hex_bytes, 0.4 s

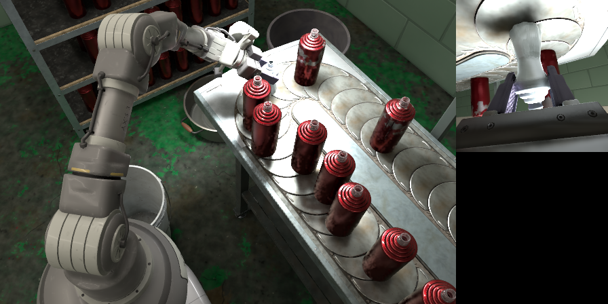R 110 872 837, 76 63 16, -19 -2 98, 48. Camera 1717, -2 84 54, 100 2 0

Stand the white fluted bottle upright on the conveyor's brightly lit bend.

82480381D800800800985
